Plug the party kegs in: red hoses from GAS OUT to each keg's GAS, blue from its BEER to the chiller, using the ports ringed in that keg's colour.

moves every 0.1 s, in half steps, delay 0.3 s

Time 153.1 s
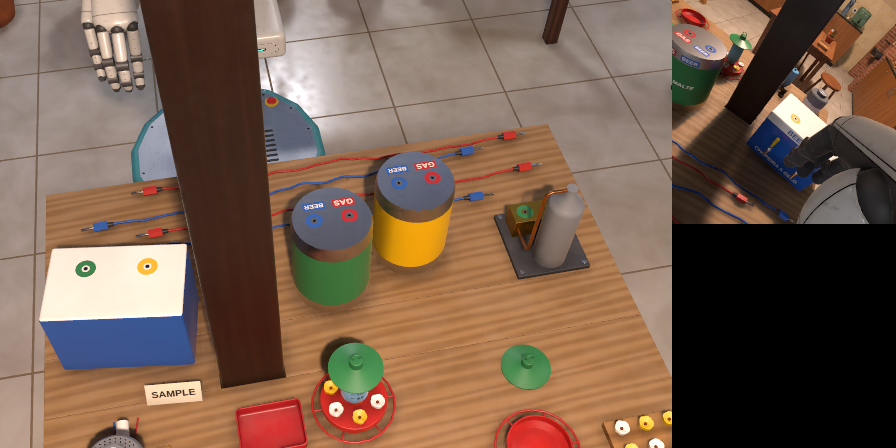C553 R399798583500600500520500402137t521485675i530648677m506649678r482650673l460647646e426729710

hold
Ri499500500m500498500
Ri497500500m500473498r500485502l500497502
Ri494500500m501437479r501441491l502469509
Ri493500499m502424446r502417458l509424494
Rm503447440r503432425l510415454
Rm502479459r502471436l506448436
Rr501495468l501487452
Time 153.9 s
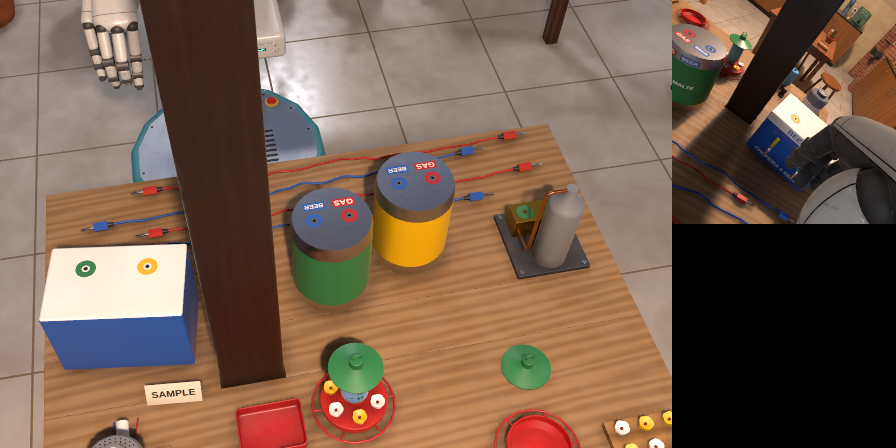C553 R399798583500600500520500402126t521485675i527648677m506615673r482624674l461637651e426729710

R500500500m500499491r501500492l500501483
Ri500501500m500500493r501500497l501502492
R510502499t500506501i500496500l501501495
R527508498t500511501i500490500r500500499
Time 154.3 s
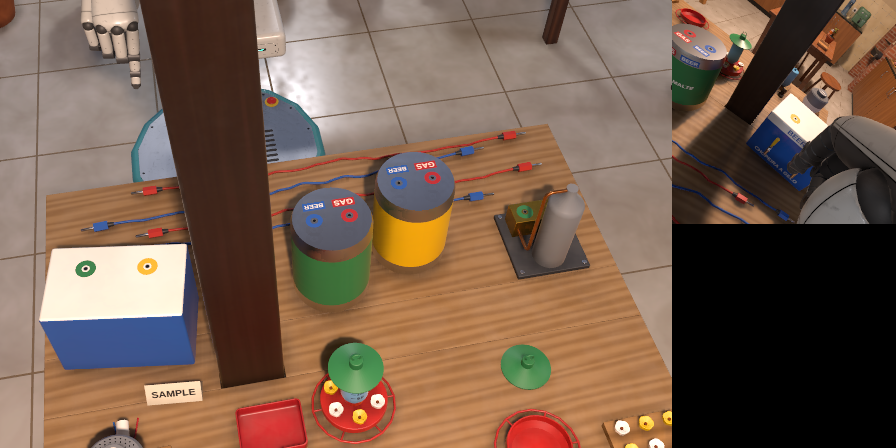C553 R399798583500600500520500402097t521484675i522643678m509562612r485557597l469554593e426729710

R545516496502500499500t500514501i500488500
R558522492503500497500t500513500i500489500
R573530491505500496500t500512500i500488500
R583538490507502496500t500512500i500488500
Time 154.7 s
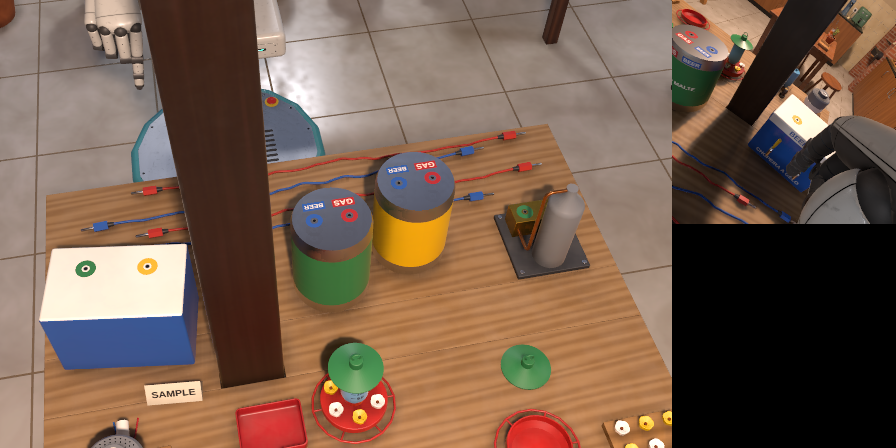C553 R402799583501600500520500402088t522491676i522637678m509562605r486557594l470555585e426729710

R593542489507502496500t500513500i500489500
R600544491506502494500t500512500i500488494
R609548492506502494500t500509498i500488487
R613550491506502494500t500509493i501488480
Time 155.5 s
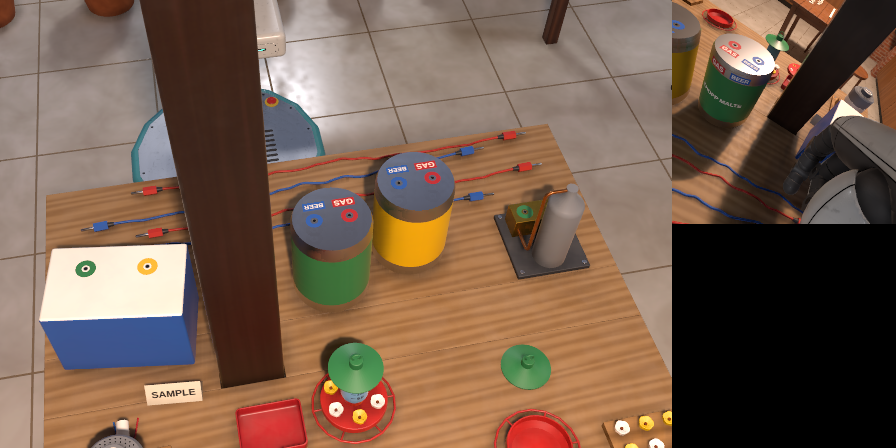C553 R441817579505599511518510402040t522522674i522604664m509562605r486557594l470555585e421728705

R618548495502504493500t501508496i499500500
R618546495502502493500t500506500i501493498m500500498r500500498l500500498
R620548495501502496500t500499499i500498500m500500501r499500500l501500500
R620548495501504496500t501499498m500500501
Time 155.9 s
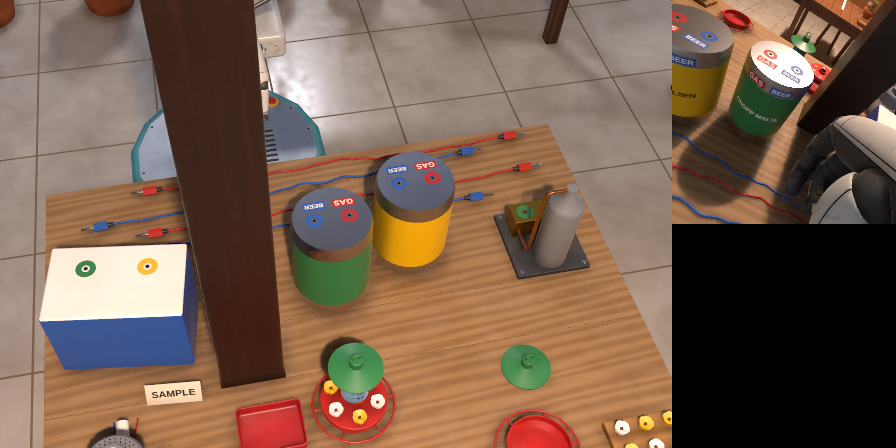C553 R468828578508598515515514402027t522531659i524596656m509562605r486557594l470555585e422728694

R621550497r500500501l500500501
R617550498499502496500t501504499
R617552498496502495500
R618552500496504495500
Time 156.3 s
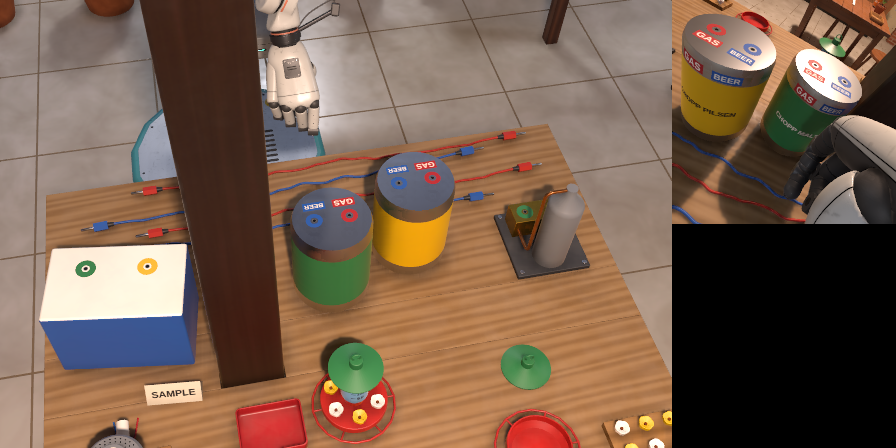C553 R495839577510598517513516402022t523535656i524594656m509562605r485557594l470555585e431730680

R616554502496504495500
R616556502494502494500
R614556503493502492500
R614554503492502490500
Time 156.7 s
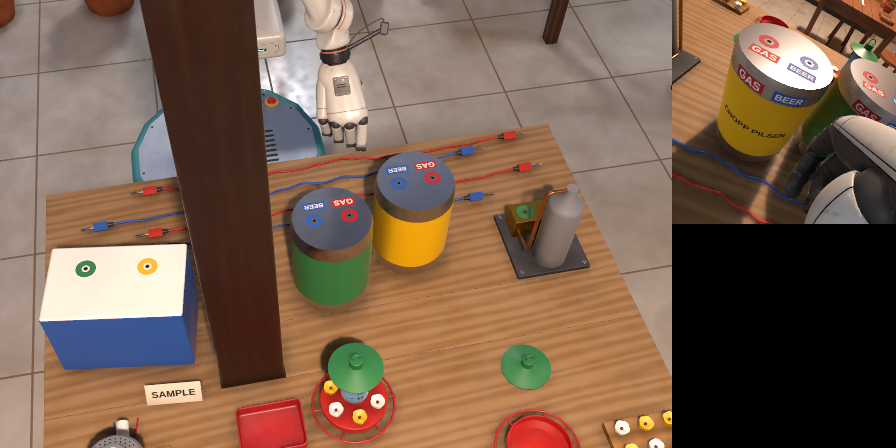C553 R521851577512598516511515402018t524538655i524594657m509562605r486557594l469555585e445736669

R613552499492504488500
R613552497491504486500
R604544489491504484500
R591532481492504482500
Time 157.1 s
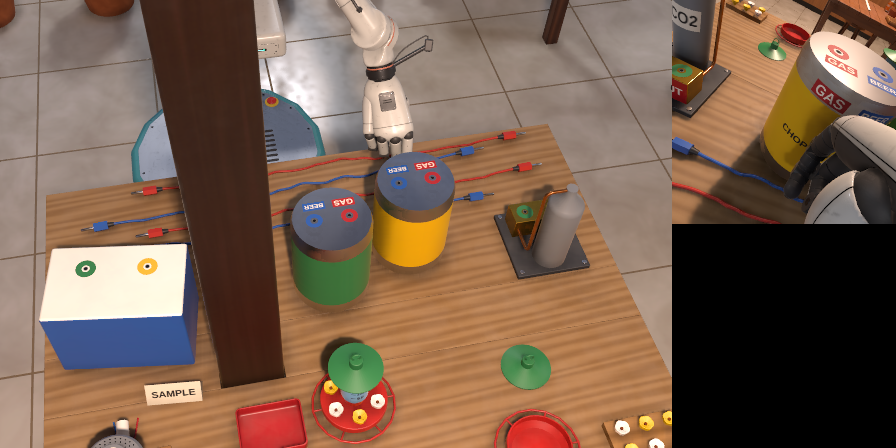C553 R547864578515598513511511401018t524539655i524594657m509562605r486557594l469555585e461746661

R575522472494504481500
R559518462494504481500
R545516458494504481500
R531516460495504485500
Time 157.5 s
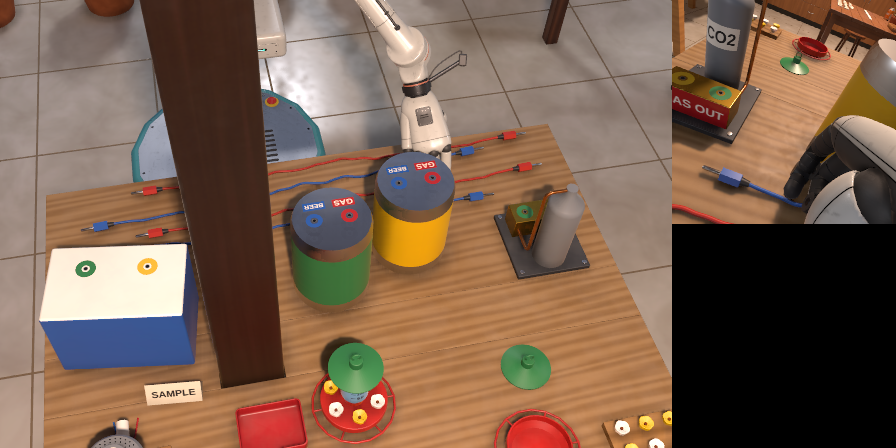C553 R571874576525596508509505401018t524539655i524594657m509562605r486557594l469555585e475759657

R521520466496504489500
R513526475497504490500
R508530485
R504530492
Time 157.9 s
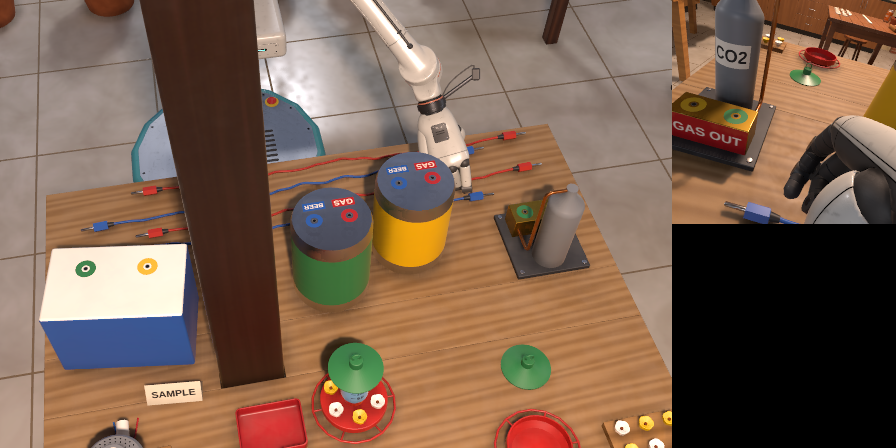C553 R584880567537593504507502400018t524539655i524594657m509562605r486557594l469555585e481770651

R501522496499500496500
R499508498
hold
hold
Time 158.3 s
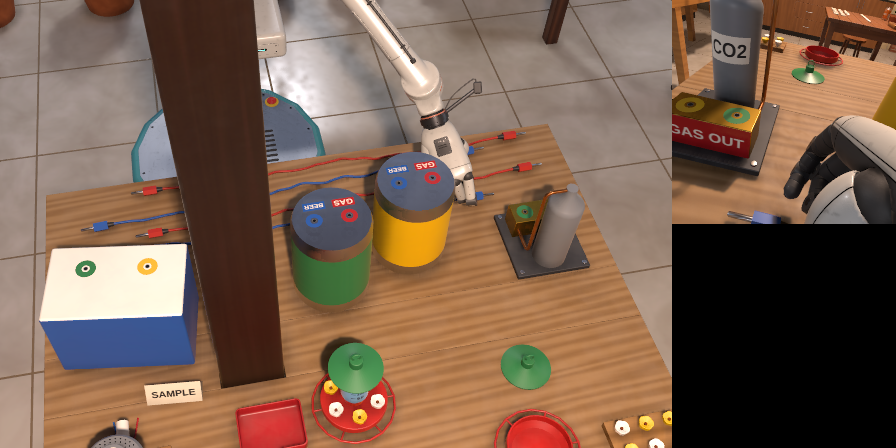C553 R586886565540592503506501400018t524539655i524594657m509562605r486557594l469555585e483775649

hold
hold
hold
R496494501
hold
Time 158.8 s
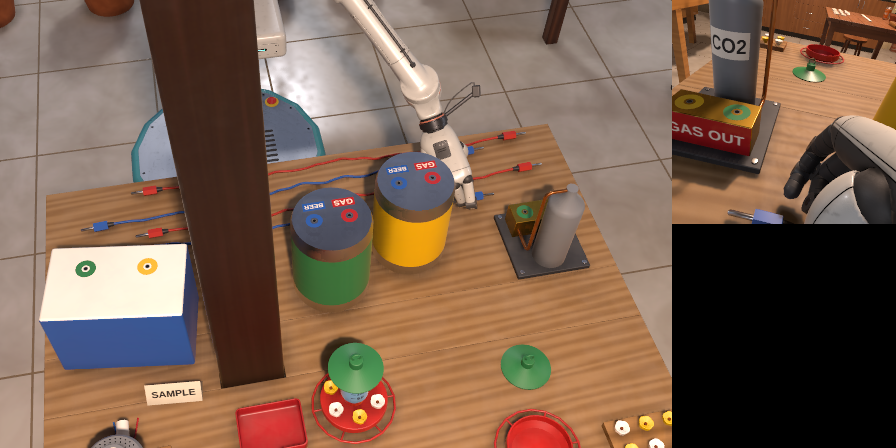C553 R586887564541591503506500400018t524539655i524594657m509562605r486557594l469555585e483775649

hold
hold
R506510504498502501500
R513522506
R513528508
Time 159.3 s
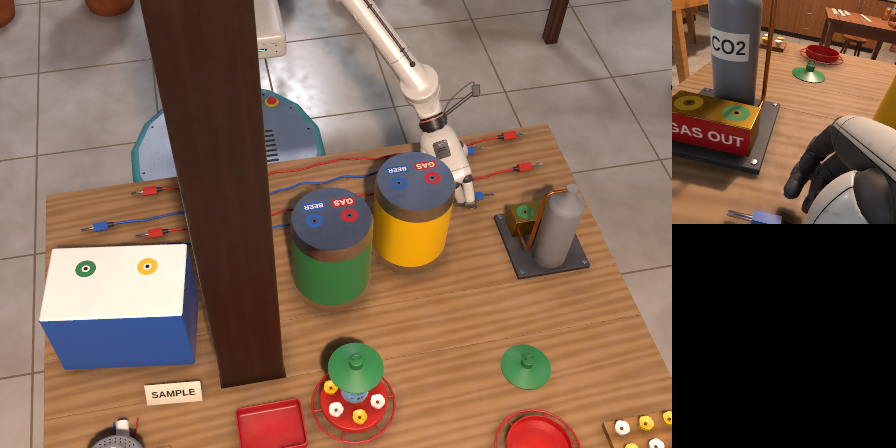C553 R586887564541591503506500400018t524539655i524594657m509562605r486557594l469555585e483775649

R506526504
R501516502
R498508501
R498502501
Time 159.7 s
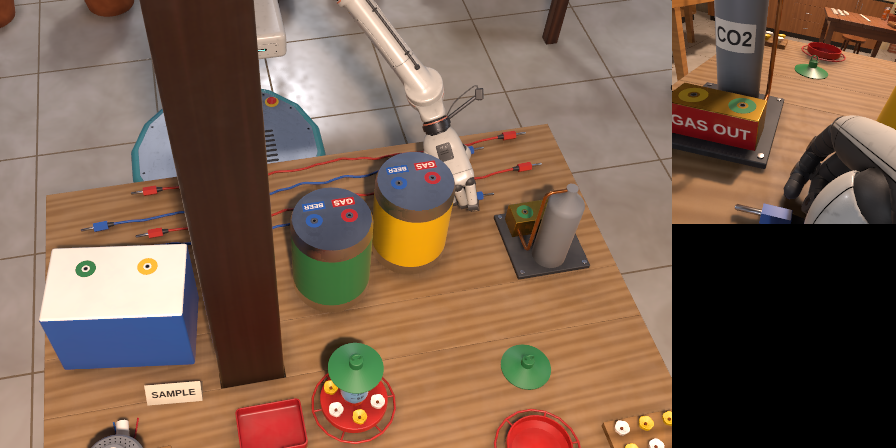C553 R588891565540592502505500400018t524539655i524594657m509562605r486557594l469555585e485779649

hold
Rt500502500i500497500
Rt500504500i500495500
hold
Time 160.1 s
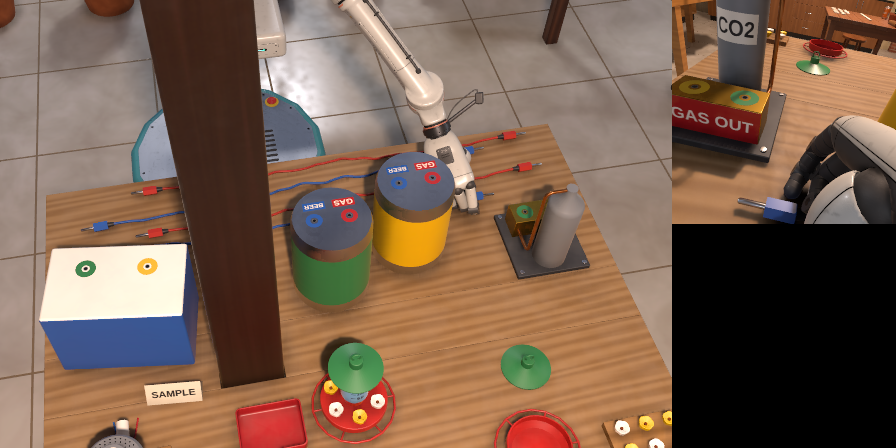C553 R589894565541591502505500400018t524538655i524594656m509562605r486557594l469555585e486780649

Rt500504500i501495500
Ri501495500
Rt500503500i501495500
Rt499503500i500495500
Rt499504500i500495500
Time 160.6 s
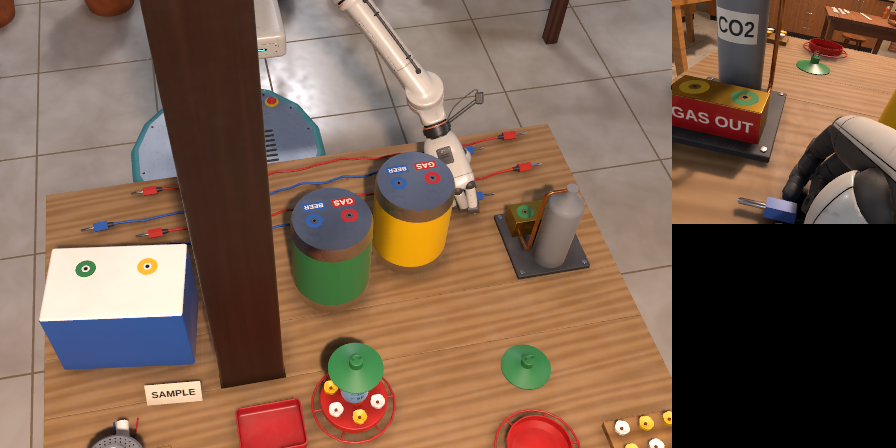C553 R589894566541591502505500400013t525541655i525589656m509562605r486557594l469555585e486780649

Rt499500500i499500500
Rt501509497i502491496m500500498r500501498l501500498
Rt502519492i504482490m500499495r500500496l501501496
R498500501t503527487i505475485r500500496
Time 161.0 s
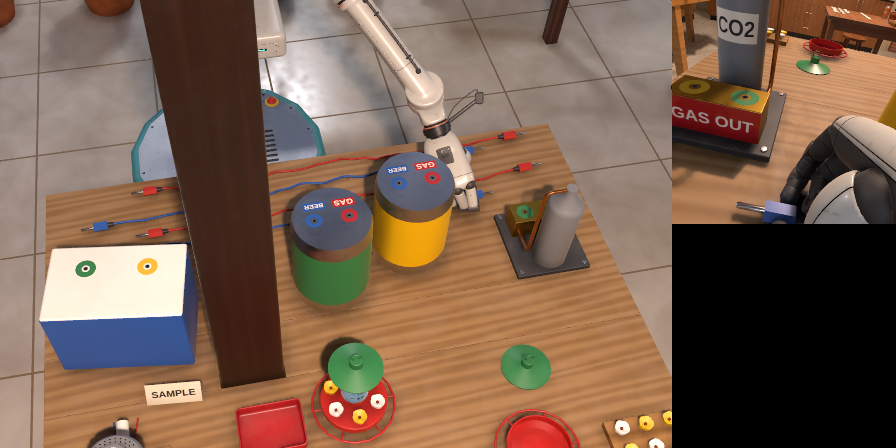C553 R589894566541591502505500400008t525544655i525584657m509562605r486557594l469555585e486780649

Rm500500495r500500496l501501496
Rm500500495r500500496l501501496
Rt503526488r500500496
Ri504477486m500500496r500501496l500501497
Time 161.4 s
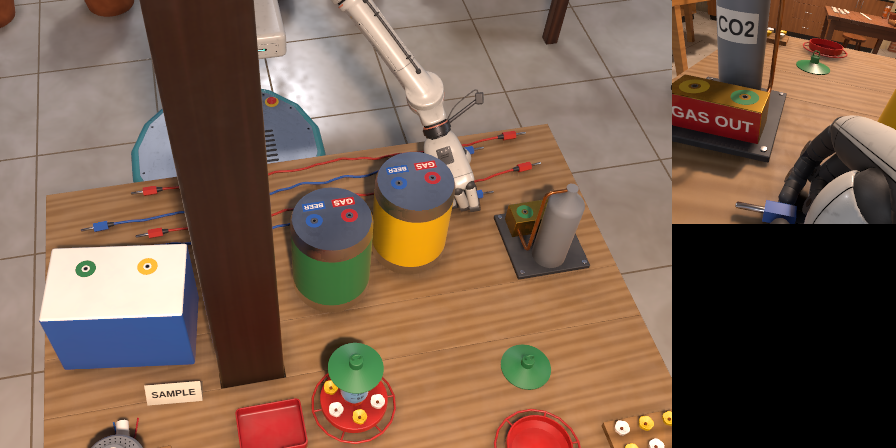C553 R589894565541591502505500400004t525546654i527581656m509561601r486557590l470556581e486781649

Ri504476486m500500496r500501496l500501497
R496498501t503527487m500500496r500501496l500501497
R494482500m500501496r499501497l500501497
R489464499499500503500
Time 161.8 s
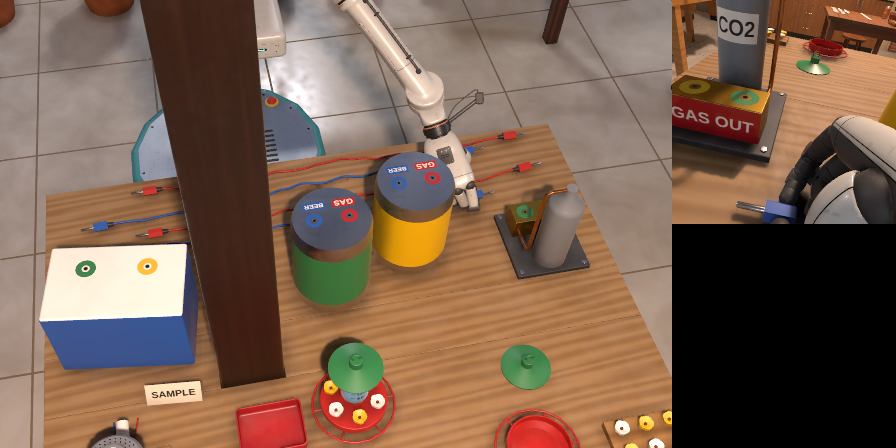C553 R589894565541591502505500400004t525546654i527581655m509561596r486557585l470557577e486781649

R487446500496500506500t503525488i504478488m500502498r499502498l500501498
R484444503493498511500t503524488i504479489m500502498
R483440506492494515500t502520490i503483491r500502498
R479438507490494520500t503523489i504481490r500502498
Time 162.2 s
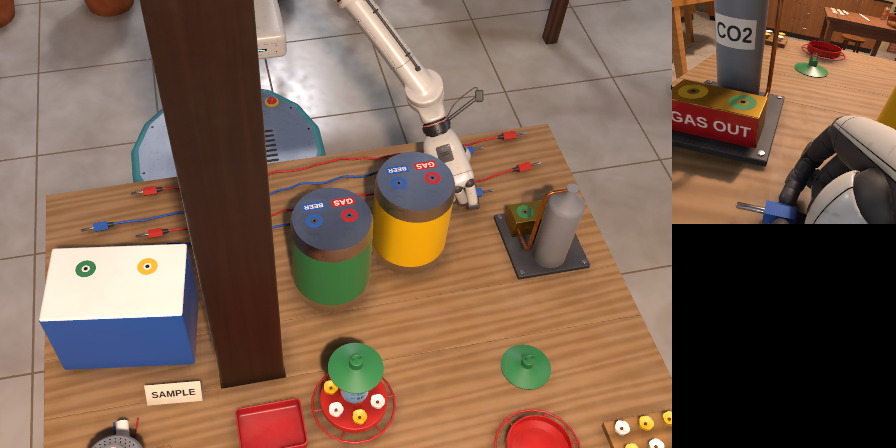C553 R588890565540592501505499400004t524546655i527581655m509562590r486558581l469559573e485778649

R478442509488492523500t503525487i504478487r500502499
R480446511487492525500t504528486i505476486
R479446507486492528500
R478444505486492528500
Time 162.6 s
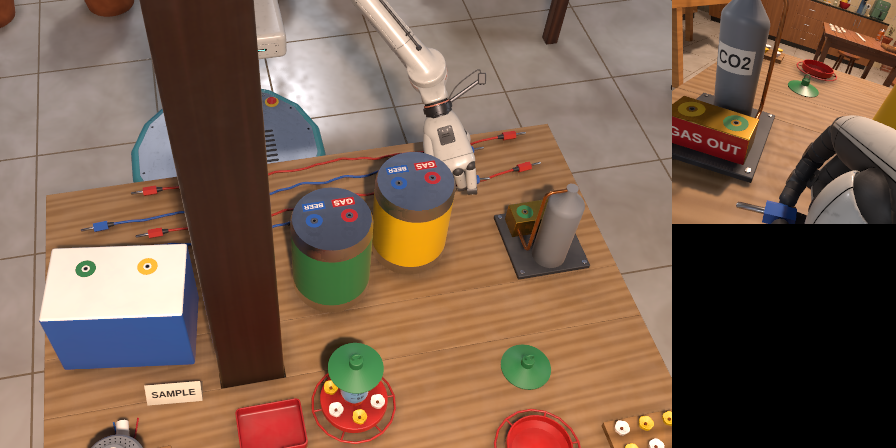C553 R583877566528596495509492401006t524546655i526581656m509564589r486561579l469559572e482768654

R476446504486492528500
R477444501486492528500
R476446497487490525500
R475444495489490525500
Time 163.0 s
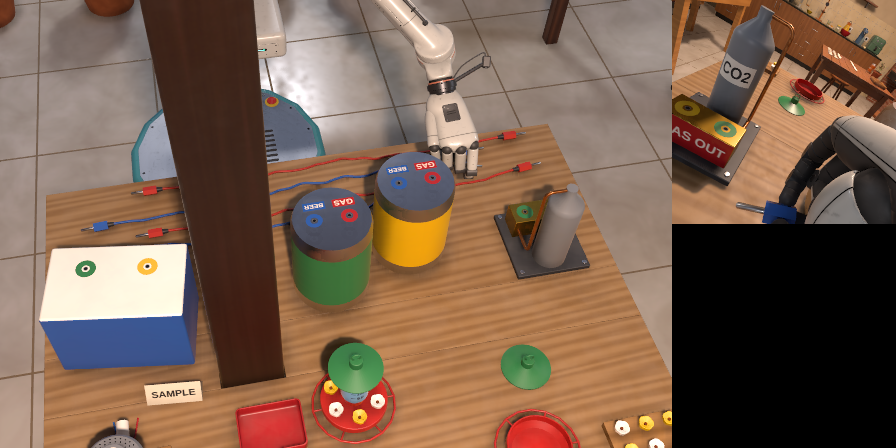C553 R578867566512598487516485402005t524546655i526581656m509564589r486562579l469559572e481765657

R474444492489492525500t503526486i504478487
R475444489488492523500
R475446487490492520500t504527486i505476486
R475448487490492520500t504526487i504478487
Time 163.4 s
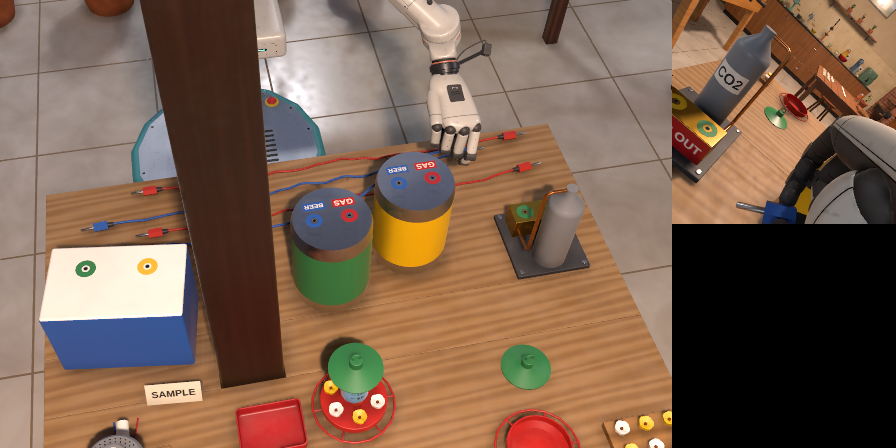C553 R572855565494597478527480406005t524546655i526581656m509564589r486562579l469559572e480761660

R474448485490494522500t503522489i503482490m500501499r499501499l500501499
R476450485490494522500t502517492i503486493m500501498r499501498l500501498
R476452485492494521500t502515493i502488494l500500499
R476452485492494520500t503517492i501485492m501500500r500500499
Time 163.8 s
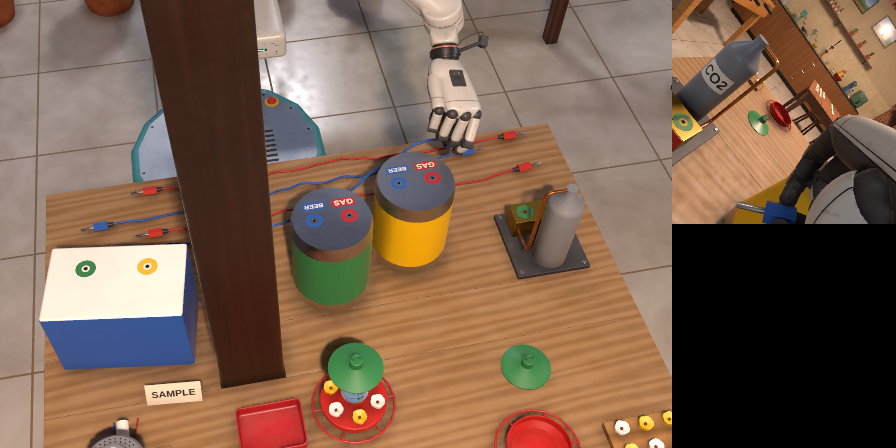C553 R566843561481593469536477409005t524546655i526581656m509564589r486562579l469559572e478758662

R476456485492496520500t503520490i502483491m500499501r500500501l501499501
R477458482492496521500t503523489i502480489m500499502
R477458480490496522500t504525487i503478487r500500501l501500501
R476460476490496522500t504528485i503476485
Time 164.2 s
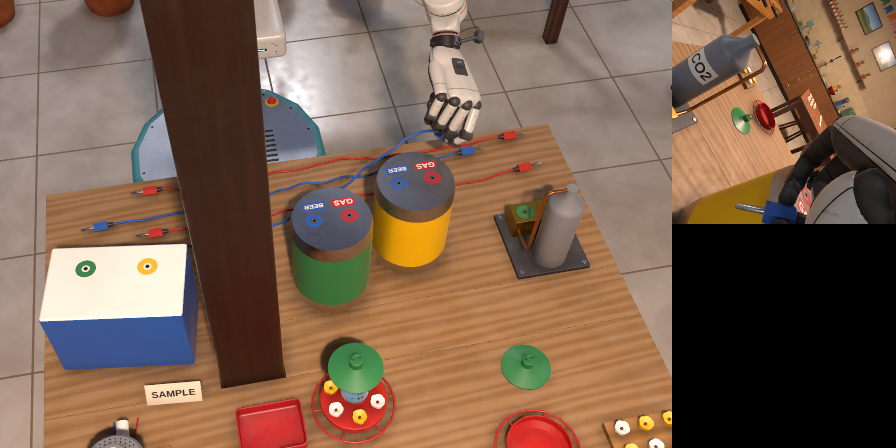C553 R561833557468587462544478413006t524545655i527581656m509565587r485562578l468560571e477757662

R474462473491494524500
R473464469492494526500i505477486
R469464464492494526500
R466464461492494526500
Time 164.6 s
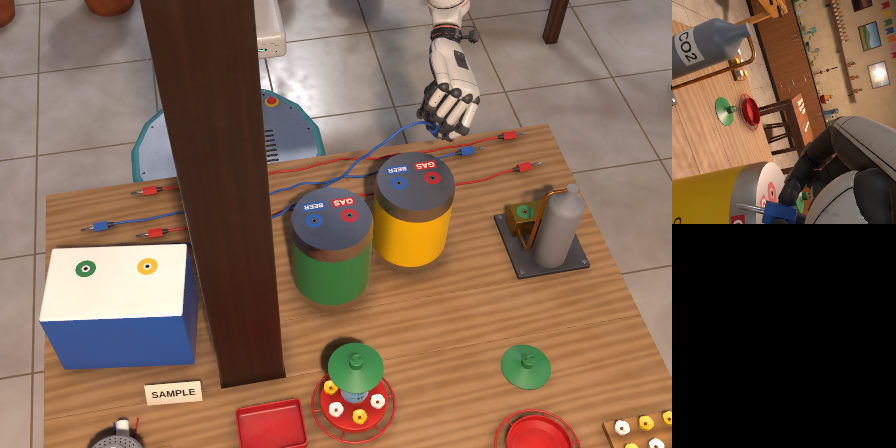C553 R555824552456578456550480416005t524546655i526580655m509564589r486562579l468560572e477757661

R465466457490494528500
R466470454490494528500
R464476455490494528500
R465480457492494528500
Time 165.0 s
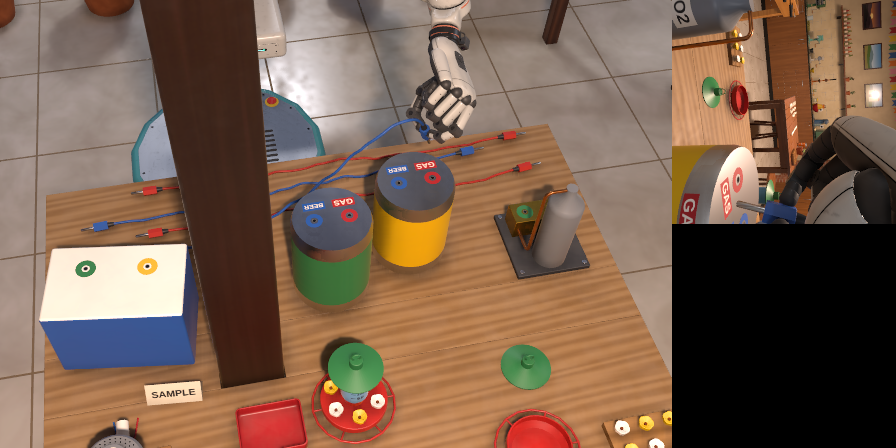C553 R549815543444565449557486419005t524546655i526580655m509564589r486562579l468560572e477759659

R469486464493496523500
R473496469494496519500
R480508477495496516500
R485514486495498512500
